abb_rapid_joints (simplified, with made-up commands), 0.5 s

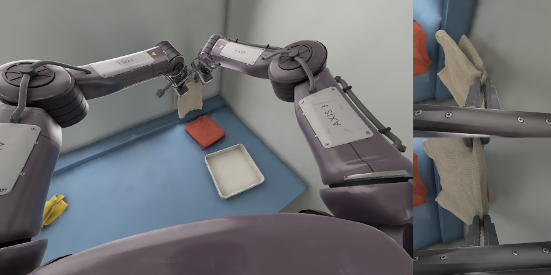R joints 102 5 -126 42 -34 16 24, 814 -68 281, 61 23 -76, 64 42 64, 6. L joints 101 5 -109 57 -58 -19 83, 752 35 280, 69 7 -72, 61 48 63, 7. Torso joints 787. Base. Camera 132 -12 688, 58 -9 -81, -16 -99 0
T_ROB_R: MoveAbsJ [102.4,5.4,-126.3,41.5,-34.3,15.9,24.4], v10, fine, tool0;
T_ROB_R: g_MoveTo 5.7;
T_ROB_L: MoveAbsJ [101.1,4.8,-109.4,57.5,-57.5,-18.9,83.1], v10, fine, tool0;
T_ROB_L: g_MoveTo 6.8;
Set_torso [786.8];
Set_base [0.0,0.0,0.0];

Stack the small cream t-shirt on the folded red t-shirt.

T_ROB_R: MoveAbsJ [100.2,7.9,-125.8,45.6,-32.2,11.6,24.1], v80, fine, tool0;
T_ROB_R: g_MoveTo 5.9;
T_ROB_L: MoveAbsJ [98.4,4.8,-110.8,59.0,-55.2,-21.5,84.6], v80, fine, tool0;
